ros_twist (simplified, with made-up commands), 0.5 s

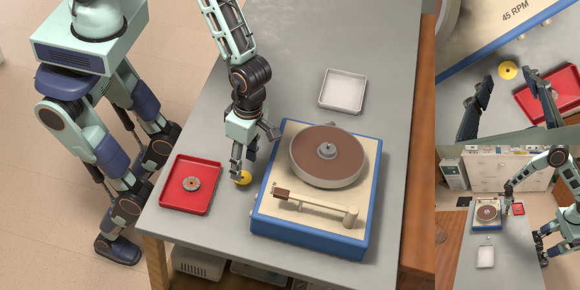R 497 -217 844, 1 -1 -100, -25 -97 1, 62. Base. Camera 667 -1010 1822, -19 64 -75, 95 30 1

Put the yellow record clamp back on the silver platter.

twist: {linear: {x: -0.002, y: -0.001, z: -0.026}, angular: {x: 0.00, y: 0.00, z: 0.00}}
gripper: {position: 0.062}
cmd_vel: {linear: {x: 0.000, y: 0.000}, angular: {z: 0.000}}
